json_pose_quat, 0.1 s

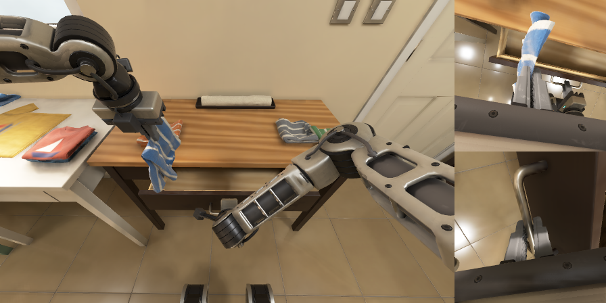R 356 -7 710, 53 -1 -85, 85 0 53, 11. L 430 187 1000, 29 0 -96, 0 -100 0, 3. Base. Head 0 46. Camera 122 0 1260, 70 0 -72, 0 -100 0
{"right": {"position": [0.356, -0.007, 0.710], "rotation": [0.195, 0.681, 0.679, 0.191], "gripper": 0.011}, "left": {"position": [0.430, 0.187, 1.000], "rotation": [0.002, 0.989, 0.002, 0.146], "gripper": 0.003}, "base": [0.000, 0.000, 0.000], "head": [0.000, 0.799]}

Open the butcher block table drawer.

{"right": {"position": [0.327, -0.008, 0.707], "rotation": [0.169, 0.688, 0.686, 0.165], "gripper": 0.000}, "left": {"position": [0.429, 0.187, 1.001], "rotation": [0.002, 0.989, 0.002, 0.147], "gripper": 0.000}}
